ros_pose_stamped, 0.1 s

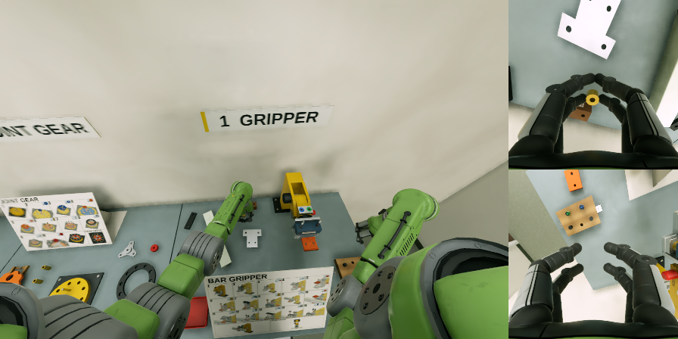R 301 -456 1021, 0 0 -100, 35 94 0, 32, tips 18 -24 147, 18 24 147, -18 24 147, -18 -24 146. L 524 8 816, -1 -1 -100, -32 95 -1, 0, tips 18 8 146, 18 -5 146, -18 -17 146, -18 16 146. Base. Camera 111 -8 1681, 65 -6 -76, -9 -100 0
right_pose: {position: {x: 0.3006, y: -0.4564, z: 1.0205}, orientation: {x: -0.177, y: -0.984, z: 0.001, w: 0.002}}
right_gripper: {position: 0.0316}
right_thumb: {thumb_x: 0.0184, thumb_y: -0.0239, thumb_z: 0.1468}
right_index: {index_x: 0.0184, index_y: 0.0237, index_z: 0.1465}
right_middle: {middle_x: -0.0184, middle_y: 0.0242, middle_z: 0.1465}
right_ring: {ring_x: -0.0184, ring_y: -0.0241, ring_z: 0.1462}
left_pose: {position: {x: 0.5245, y: 0.0084, z: 0.8159}, orientation: {x: 0.160, y: -0.987, z: 0.004, w: 0.004}}
left_gripper: {position: 0.0000}
left_thumb: {thumb_x: 0.0184, thumb_y: 0.0083, thumb_z: 0.1463}
left_index: {index_x: 0.0184, index_y: -0.0045, index_z: 0.1462}
left_middle: {middle_x: -0.0184, middle_y: -0.0173, middle_z: 0.1464}
left_ring: {ring_x: -0.0184, ring_y: 0.0159, ring_z: 0.1462}
base: {forward: 0.0000, left: 0.0000, turn_left: 0.000}

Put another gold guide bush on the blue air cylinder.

right_pose: {position: {x: 0.3002, y: -0.4564, z: 1.0207}, orientation: {x: -0.177, y: -0.984, z: 0.000, w: 0.001}}
right_gripper: {position: 0.0317}
right_thumb: {thumb_x: 0.0184, thumb_y: -0.0235, thumb_z: 0.1468}
right_index: {index_x: 0.0184, index_y: 0.0236, index_z: 0.1466}
right_middle: {middle_x: -0.0184, middle_y: 0.0242, middle_z: 0.1464}
right_ring: {ring_x: -0.0184, ring_y: -0.0242, ring_z: 0.1462}
left_pose: {position: {x: 0.5180, y: -0.0169, z: 0.8592}, orientation: {x: 0.138, y: -0.990, z: 0.002, w: 0.008}}
left_thumb: {thumb_x: 0.0184, thumb_y: 0.0055, thumb_z: 0.1448}
left_index: {index_x: 0.0184, index_y: -0.0002, index_z: 0.1440}
left_middle: {middle_x: -0.0184, middle_y: -0.0133, middle_z: 0.1444}
left_ring: {ring_x: -0.0184, ring_y: 0.0123, ring_z: 0.1444}
base: {forward: 0.0001, left: 0.0001, turn_left: 0.000}
